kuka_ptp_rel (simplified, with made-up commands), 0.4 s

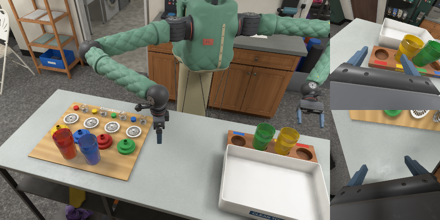R joints 95 68 -93 106 -88 91 -46, 734 -448 203, 0 0 -100, -99 10 0, 105. L joints 96 73 -116 124 -3 -26 -89, 766 317 153, 85 -39 -34, -42 -91 0, 92. Torso joints 737. Base. Camera 1441 -554 987, -73 14 -67, 18 98 1

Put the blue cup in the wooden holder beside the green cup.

R: PTP_REL {A1 -0.97, A2 5.74, A3 0.60, A4 -3.58, A5 -0.83, A6 0.18, A7 -9.30}
L: PTP_REL {A1 -0.38, A2 -0.27, A3 -0.38, A4 -0.31, A5 -1.60, A6 -0.01, A7 1.37}
SET_torso({t1 6.3})
